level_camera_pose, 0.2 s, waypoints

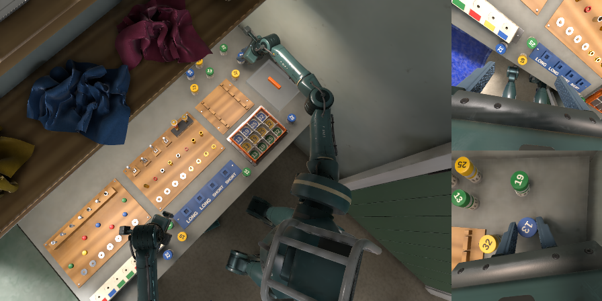R 66 1177 709, -48 83 27, 49 0 87, 35. L -213 1008 -47, 0 100 0, 38 0 93, 110. Base. Camera 1239, 0 97 23, 100 0 0
R517794427452583527549500587035 L447752238500600500538500593110 B500500500

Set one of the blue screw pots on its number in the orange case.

R517786426452583526547500588029
